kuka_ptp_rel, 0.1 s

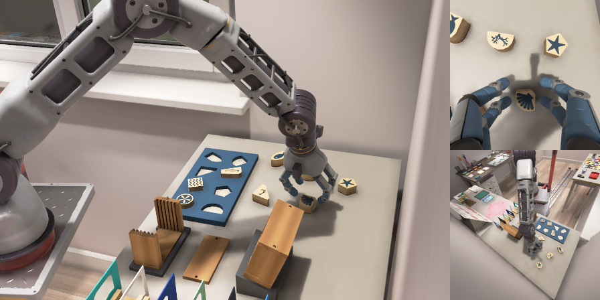R joints -17 46 94 26 30 20, 913 245 44, 14 27 -95, 91 -42 1, 50, tips 18 -33 146, 18 33 146, -18 33 146, -18 -32 146. Torso joints 360. Base. Camera 847 -755 785, -11 84 -53, 99 9 -6

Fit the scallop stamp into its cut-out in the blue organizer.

PTP_REL {A1 -0.06, A2 0.40, A3 -0.03, A4 0.28, A5 -0.34, A6 -0.27}
GRIP(44.4)
SET_thumb({thumb_x 0.0, thumb_y -1.3, thumb_z 1.0})
SET_index({index_x 0.0, index_y 3.3, index_z 1.0})
SET_middle({middle_x 0.0, middle_y 3.3, middle_z 1.0})
SET_ring({ring_x 0.0, ring_y -3.3, ring_z 1.0})
